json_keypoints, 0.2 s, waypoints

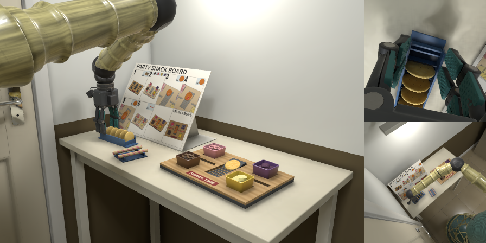R 731 248 45, 0 0 -100, 100 -1 0, 52. Base. Camera -22 -773 417, 73 63 -27, 65 -76 0
{"arm": {"points": [731.3, 247.7, 165.1, 695.0, 248.0, 45.2, 766.7, 247.5, 44.9]}, "base": [0.0, 0.0, 0.000]}

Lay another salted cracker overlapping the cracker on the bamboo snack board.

{"arm": {"points": [731.7, 247.5, 163.8, 700.2, 247.6, 44.0, 762.1, 247.6, 43.7]}}
